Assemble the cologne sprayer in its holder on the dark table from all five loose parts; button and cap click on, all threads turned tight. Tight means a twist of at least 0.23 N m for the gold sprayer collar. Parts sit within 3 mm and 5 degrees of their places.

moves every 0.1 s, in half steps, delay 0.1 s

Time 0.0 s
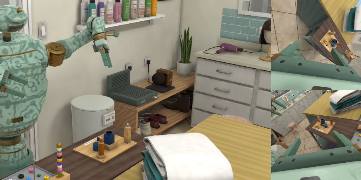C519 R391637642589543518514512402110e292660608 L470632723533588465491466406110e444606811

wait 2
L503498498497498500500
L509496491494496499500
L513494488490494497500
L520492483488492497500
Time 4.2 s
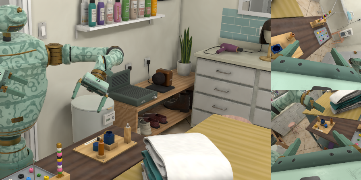C519 R391637641589543518514512402110e292660608 L453650634475564427414451486110e477623746

L551538502524482468500e496484471
L551528502520482470500e497488475
L550520504517482473500e496486474
L547512503513482473500e495486476
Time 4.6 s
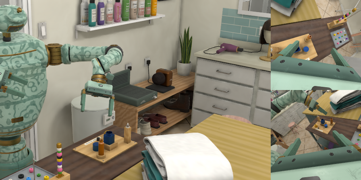C519 R390637641589543518514512402110e292660608 L464658634500579438409475468110e477620740

L541504502510484476500e496488481
L535500504508486480500e497492485
L531498502505486484500
L524498502505488486500
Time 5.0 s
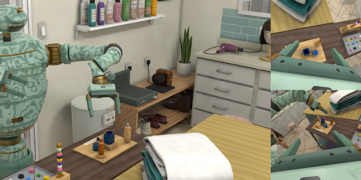C519 R391637641589543518514512402110e292660608 L474659635521581445410493456110e476617736

L517498503503492490500
L511496502503496493500
L506496501
hold
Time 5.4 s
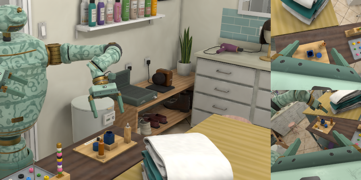C519 R391637641589543518514512402110e292660608 L477659635529581448413500451110e475616734

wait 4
L498498501
hold
hold
L495496489500498500488
L488498474498498501461
L481510457
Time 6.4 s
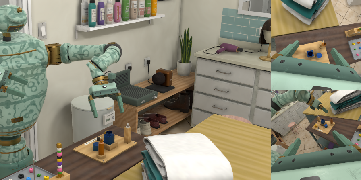C519 R391637642589543518514512402110e292660608 L477659634529581449413500451108e475615733

L476526443500502500465
L475544442
L479554451500500500485
L486552471500500500500
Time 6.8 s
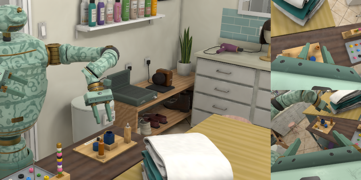C519 R390637641589543518514512402110e292660608 L472664623528581449413499451042e472618722

L493546487
L498532497
L497520500
L498510501
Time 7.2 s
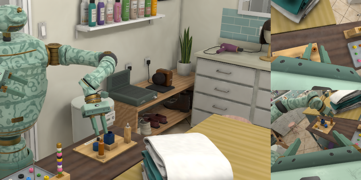C519 R391637641589543518514512402110e292660608 L470674619528581449413499451027e470623717

hold
L501502502
hold
hold
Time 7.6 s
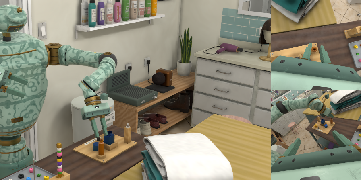C519 R391637641589543518514512402110e292660608 L470676618528581449413499451027e470624717

hold
L498508501
L498520501
L500526503
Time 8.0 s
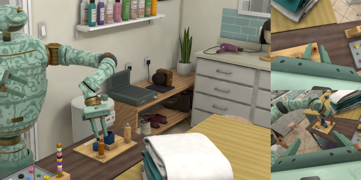C519 R390637641589543518514512402110e292660608 L470677618528581449413499451027e470625717

L501524502
L501514502
hold
hold
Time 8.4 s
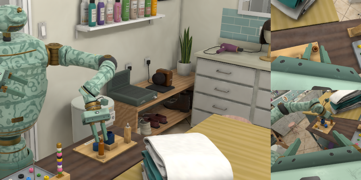C519 R391637641589543518514512402110e292660608 L470682619528581449413499451027e470628717

L498498501500502500483
hold
hold
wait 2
L501502502501500502496
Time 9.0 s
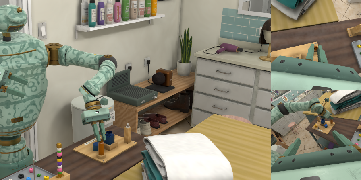C519 R390637641589543518514512402110e292660608 L470681619528581448412499452013e470627717

hold
L500502500500500500500
hold
hold
L500486500
